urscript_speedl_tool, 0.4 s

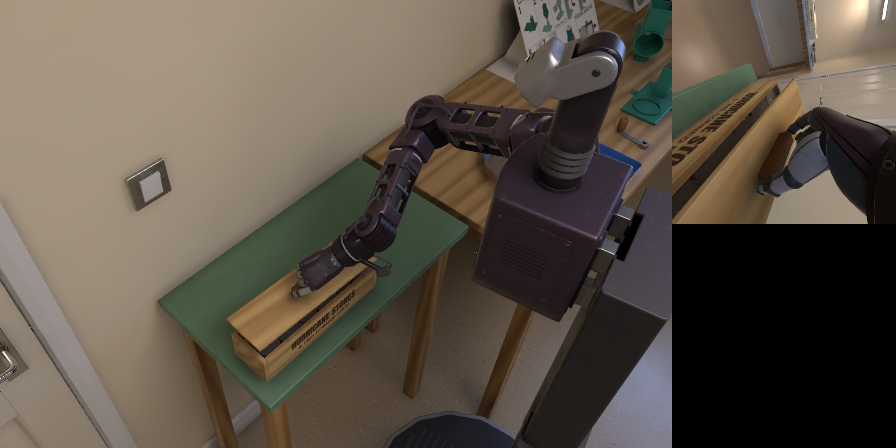R -58 1029 779, -44 82 37, -68 -3 -73, 45, tips 14 -1 105, 12 76 105, 5 38 53, -9 36 47, -18 35 43. Base. Camera 2039, 0 74 68, 100 0 0

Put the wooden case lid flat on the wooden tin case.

speedl(in_tool([0.021, 0.006, 0.034, 0.00, -0.06, -0.04]), a=5)
rq_move(161)
set_thumb([-0.003, 0.000, -0.001])
set_index([0.000, 0.000, 0.000])
set_middle([0.000, 0.000, 0.000])
set_ring([0.000, 0.000, 0.000])
set_little([0.000, 0.000, 0.000])
set_base([0.000, 0.000, 0.000])
